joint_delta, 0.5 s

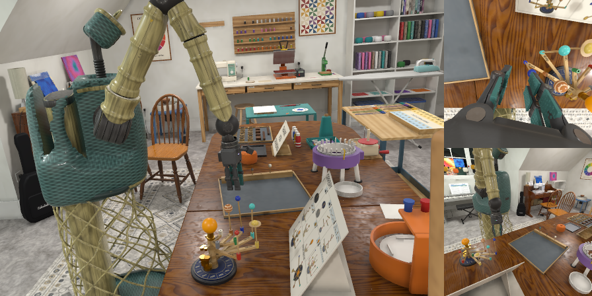R joints 154 13 -22 135 -14 -13 23, 488 -429 987, 5 -5 -100, -57 -82 1, 36. Torso joints 678. Base. Camera 132 -1646 1560, 24 92 -32, 96 -27 -8

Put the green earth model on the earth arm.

R459409638491593491589500 B500500500
